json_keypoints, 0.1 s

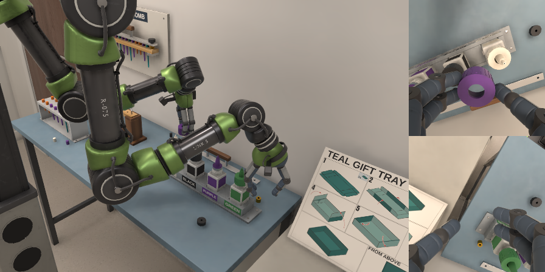R 415 -413 201, 0 0 -100, -58 82 0, 40, tips 0 -29 145, 12 28 147, -12 28 147. L 490 -27 220, 3 -1 -100, 46 89 1, 36, tips 0 28 145, 12 -26 147, -12 -25 147. Base. Camera -260 -781 804, 65 57 -50, 67 -74 3
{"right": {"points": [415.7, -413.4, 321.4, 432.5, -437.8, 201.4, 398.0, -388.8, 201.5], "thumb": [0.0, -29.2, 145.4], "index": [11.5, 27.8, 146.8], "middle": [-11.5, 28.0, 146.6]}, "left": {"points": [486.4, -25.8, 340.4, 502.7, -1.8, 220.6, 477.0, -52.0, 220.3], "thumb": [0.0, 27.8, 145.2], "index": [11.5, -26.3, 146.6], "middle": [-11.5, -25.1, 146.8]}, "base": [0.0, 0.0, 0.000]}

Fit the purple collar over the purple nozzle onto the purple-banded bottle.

{"right": {"points": [415.7, -413.2, 321.5, 432.4, -437.6, 201.4, 398.0, -388.7, 201.6], "thumb": [0.0, -29.3, 145.4], "index": [11.5, 27.5, 146.7], "middle": [-11.5, 27.3, 146.5]}, "left": {"points": [497.0, -95.3, 358.5, 513.8, -81.3, 238.6, 493.9, -118.1, 238.9], "thumb": [0.0, 22.3, 143.8], "index": [11.5, -22.0, 145.6], "middle": [-11.5, -20.3, 145.5]}, "base": [0.0, 0.1, 0.000]}
